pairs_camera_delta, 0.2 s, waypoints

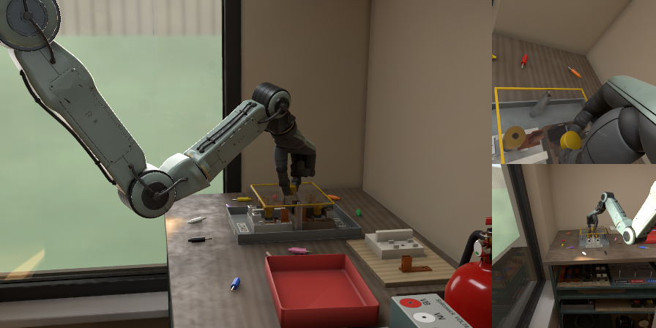R 112 58 1499, 0 98 22, 59 -18 79, 7, tips 20 40 148, 22 79 150, 8 53 86, -13 48 75. Base. Camera 500, 0 -97 -22

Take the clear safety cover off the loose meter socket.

position x=-1 y=-15 z=-2 rotation rx=+0.0 ry=-0.2 rz=+0.0 grip=-7 thumb thumb_x=+4 thumb_y=+39 thumb_z=-19 index index_x=+6 index_y=-40 index_z=-18 middle middle_x=+0 middle_y=+0 middle_z=-4 ring ring_x=+0 ring_y=+0 ring_z=-2 | base forward=+0 left=+0 turn_left=+0.0
